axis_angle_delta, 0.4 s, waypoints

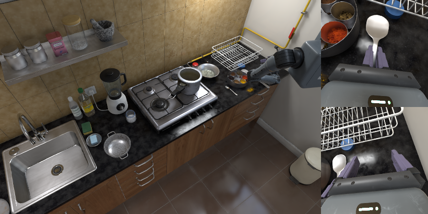R 601 -63 973, 66 31 -68, 42 -91 0, 94. L 475 80 884, 62 37 -70, 51 -86 0, 13. Base. Camera -941 1120 2197, 65 -6 -76, -11 -99 -1

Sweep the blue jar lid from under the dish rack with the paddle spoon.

right position: 0.0 0.0 0.0
left position: 1.1 1.2 -0.1; rotation: 0.01 -0.02 1.00 1.2; gripper: 0.0
